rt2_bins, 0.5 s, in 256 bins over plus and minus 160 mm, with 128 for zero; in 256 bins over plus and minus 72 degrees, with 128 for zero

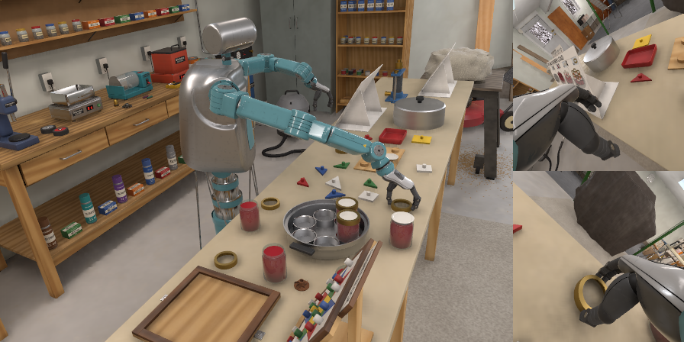R 684 -409 17, 0 0 -100, 87 -49 0, 66, tips 15 8 124, 24 89 125, 6 89 125. L 499 321 169, 0 0 -100, -86 -50 0, 77, tips 15 -1 124, 24 -92 126, 6 -92 126. Base. Camera 238 -1698 818, -5 90 -44, 100 1 -8

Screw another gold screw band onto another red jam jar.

0 128 128 136 128 128 128 120 129 129 127 128 126 127 128 126 127 128 128 128 128 128 128 50 128 128 128 128 128 128 128 128 128 128 128 128
